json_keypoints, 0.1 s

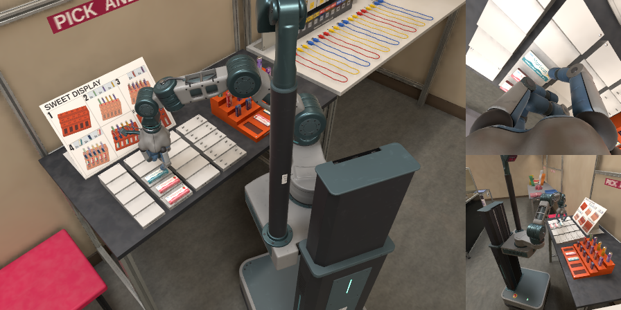R 335 440 946, 5 7 -100, 40 -92 -4, 0, tips 0 23 127, 26 0 158, 0 -18 94, -26 0 158. Base. Camera -615 425 1875, 68 -18 -71, -31 -95 -6
{"arm": {"points": [329.3, 431.3, 1065.3, 331.2, 448.9, 946.2, 339.2, 430.6, 945.3], "thumb": [0.0, 23.1, 126.7], "index": [25.9, 0.0, 158.0], "middle": [0.0, -17.6, 93.8], "ring": [-26.3, 0.0, 157.9]}, "base": [0.0, 0.0, 0.000]}

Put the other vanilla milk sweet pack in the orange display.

{"arm": {"points": [328.0, 434.6, 1054.1, 330.2, 453.3, 935.1, 337.8, 434.6, 934.1], "thumb": [0.0, 28.4, 120.5], "index": [26.0, 0.0, 158.0], "middle": [0.0, -22.6, 94.3], "ring": [-26.4, 0.0, 157.8]}}
